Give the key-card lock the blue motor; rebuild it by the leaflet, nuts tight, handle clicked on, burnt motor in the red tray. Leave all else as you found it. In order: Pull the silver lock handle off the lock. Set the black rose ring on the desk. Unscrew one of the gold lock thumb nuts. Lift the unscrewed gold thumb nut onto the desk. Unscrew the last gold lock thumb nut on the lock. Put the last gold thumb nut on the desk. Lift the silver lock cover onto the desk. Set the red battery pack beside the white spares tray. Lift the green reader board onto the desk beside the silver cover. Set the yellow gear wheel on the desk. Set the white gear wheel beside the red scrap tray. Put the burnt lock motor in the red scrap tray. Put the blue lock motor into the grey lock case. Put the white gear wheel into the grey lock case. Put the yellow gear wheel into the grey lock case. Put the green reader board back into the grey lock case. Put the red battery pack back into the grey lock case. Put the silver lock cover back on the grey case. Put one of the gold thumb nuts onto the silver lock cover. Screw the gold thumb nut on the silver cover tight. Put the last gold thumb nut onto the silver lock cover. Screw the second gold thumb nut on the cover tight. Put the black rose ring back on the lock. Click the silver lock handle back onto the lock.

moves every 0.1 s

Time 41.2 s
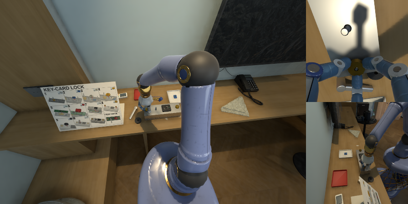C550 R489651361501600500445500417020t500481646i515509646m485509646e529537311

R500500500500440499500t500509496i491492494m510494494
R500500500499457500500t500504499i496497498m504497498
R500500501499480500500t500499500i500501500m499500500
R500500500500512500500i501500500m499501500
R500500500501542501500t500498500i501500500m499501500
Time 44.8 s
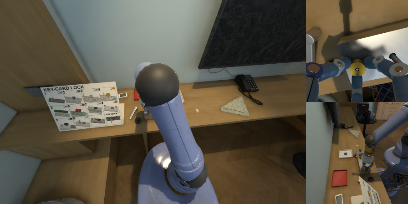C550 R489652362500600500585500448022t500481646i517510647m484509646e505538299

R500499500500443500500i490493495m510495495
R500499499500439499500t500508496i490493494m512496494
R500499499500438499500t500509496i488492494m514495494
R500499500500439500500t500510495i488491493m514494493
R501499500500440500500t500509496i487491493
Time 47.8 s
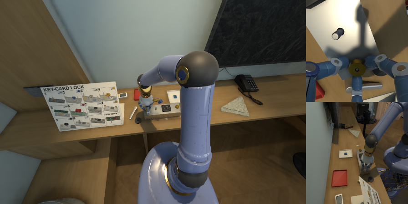C550 R489651361500600501429500430030t500477646i520511647m481511647e527537310

R500500500500562501500
R500499500501562501500t500499500i501501500
R500499500501561501500
R500500500500560501500
R500500500500561501500
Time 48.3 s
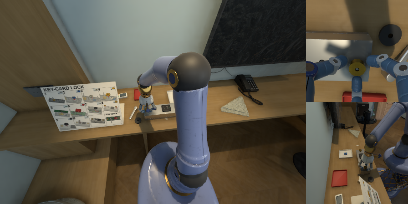C550 R489651362500600500410500544036t500474646i522513647m478513647e522536307

R500500500500561501500
R500500500500561501500
R501500500500560501500
R500500500501560501500e487500493
R500500500501560500500
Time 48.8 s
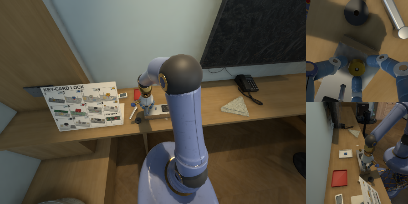C550 R489651362500600500502500600036t500474646i522513647m478513647e516536304

R500499499500560501500
R500500500500560501500
R500500500500561501500
R500500500500560501500
R501500500500561501500
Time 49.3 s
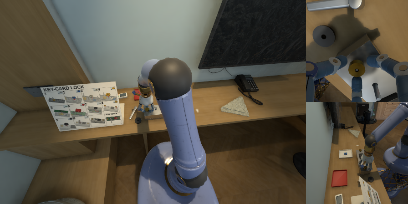C550 R489651362500600500590500543036t500474646i522513647m478513647e511536302

R500500499500561500500i499499500m501499500
R500500499500560500500t500502500i496498499m504498499
R500500500500559500500t500500501i499499500m501500500
R500500500500544500500t500504500i496498500m504498500
R500499500501524500500t500504500i496498500m504498500
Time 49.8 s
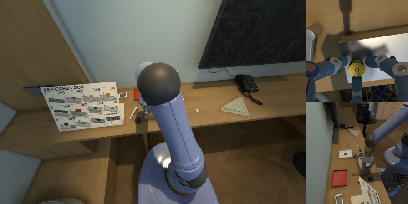C550 R490651362500600500584500445031t500476647i520512647m480512646e505538299

R500499500501509500500t500505500i496498500
Rt500504500i496498500m504498500
Rt500505500i496497500m504498500
Rt500502499i496498498m503498498
R500500500500498500500t500506497i491495495m508495495
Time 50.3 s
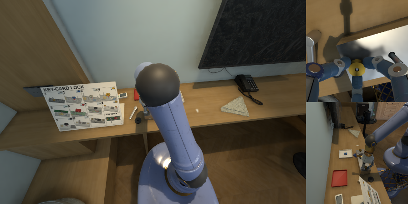C550 R489651362500600501579500439023t500480647i516510647m484510647e504538299

R500501500499480500500t500510495i487492492m513492492
R500500500499456500500i487492493
R500499500499443500500
R500499499500439500500
R500499499500438499500
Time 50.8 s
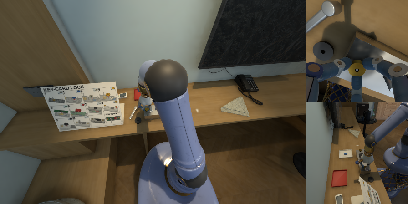C550 R489651362500600500598500521021t500481646i515509646m484509646e509537301

R500499499500439499500m513494494
R500499500500439500500
R501499500499438500500
R501499500499439500500
R501499500500439500500
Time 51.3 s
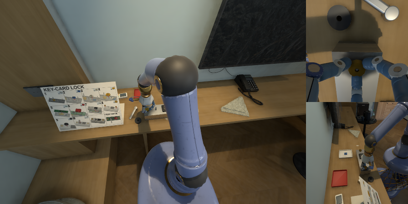C550 R489651361500600499525501597021t500481646i515509646m484509646e515536304

R501499500500439500500
R501499500500439499500
R500499500500439499500
R500499500500439499500
R501499500499439500500
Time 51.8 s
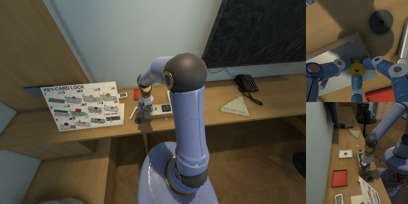C550 R489651361500600500424500564021t500481646i515509646m484509646e520536306

R501499500499439500500
R501499500500438499500
R500500500500438499500
R500500500499439499500
R500499500499440499500
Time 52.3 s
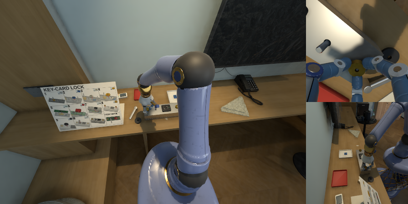C550 R489651361500600499409500459021t500481646i516509646m484510646e525536309

R500500500499439500500
R500500500500438500500
R500500500500439500500
R500500500500440499500
R500498500499459499500
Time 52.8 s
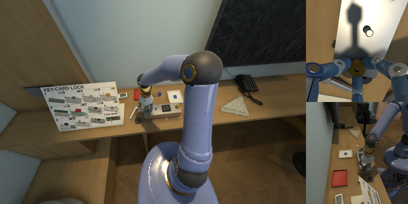C550 R489651361500600500486500401021t500481646i516508646m484510646e532538313

R500496500499483500500
hold
R500498500
hold
hold
R500487500501502500500
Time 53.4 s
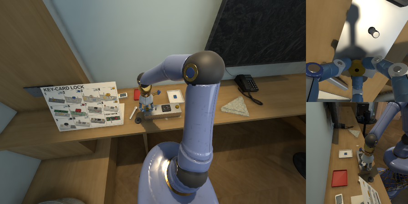C550 R489650361500600499501499400021t500481646i516508646m484510646e533538313

R499475502501506500500
R497475505500520500500i487494493
R494484510500536500500
R492495513500547501500
R491504514500552501500
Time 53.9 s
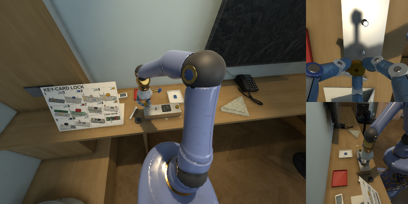C550 R487641365500600500456500410021t500481646i515509646m484510646e530536310

R491509515500554500500
R491510515501554500500
R491510514501554500500
R492511514501554501500
R492511515501554501500i487495494m513492493
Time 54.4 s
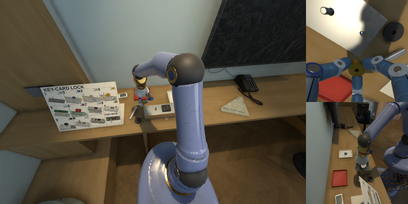C550 R482647373500600499401500489021t500481646i515509646m484510646e522541316

R491510515501553500500
R491511514501554500500
R491511514501554501500e479510506
R492511514501553501500
R491513514501553500500
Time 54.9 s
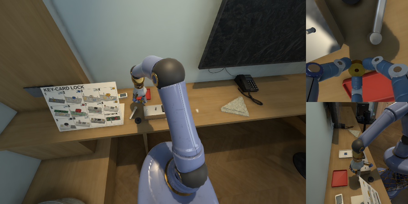C550 R477653380500600499436501577021t500481646i515509646m484509646e511547320

R492522514501551500500
R492530513501546501500
R496533508501529501500
R499530503501512500500
R500518500
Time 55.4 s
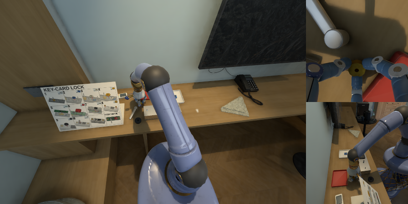C550 R474667385500600499496501600021t500481646i515509646m484509646e503557326

R500506500
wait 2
Rt500505498i494497497m507497497
R500500500t500500501i499500500m501500500
Rt500499500i501500500m499500500
R500500500t500498500i501501500m499500500
R500499500i502501500m498501500
